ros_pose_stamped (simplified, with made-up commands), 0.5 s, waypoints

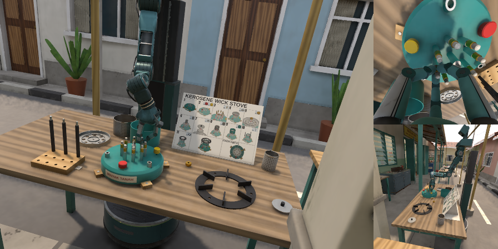R 426 179 119, 5 -14 -99, 44 -89 15, 5, tips 0 -8 150, 10 6 151, -11 6 152. Base. Camera 1309 621 595, -89 -26 -36, -32 94 12
pose: {position: {x: 0.4260, y: 0.1790, z: 0.1189}, orientation: {x: 0.971, y: 0.227, z: 0.009, w: 0.076}}
gripper: {position: 0.0049}
thumb: {thumb_x: 0.0000, thumb_y: -0.0079, thumb_z: 0.1502}
index: {index_x: 0.0102, index_y: 0.0059, index_z: 0.1510}
middle: {middle_x: -0.0108, middle_y: 0.0063, middle_z: 0.1517}
base: {forward: 0.0000, left: 0.0000, turn_left: 0.000}

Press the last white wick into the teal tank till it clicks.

pose: {position: {x: 0.4262, y: 0.1789, z: 0.0960}, orientation: {x: 0.971, y: 0.227, z: 0.009, w: 0.077}}
gripper: {position: 0.0564}
thumb: {thumb_x: 0.0000, thumb_y: 0.0294, thumb_z: 0.1158}
index: {index_x: -0.0351, index_y: -0.0203, index_z: 0.0955}
middle: {middle_x: 0.0350, middle_y: -0.0206, middle_z: 0.0940}
base: {forward: 0.0001, left: 0.0000, turn_left: 0.000}
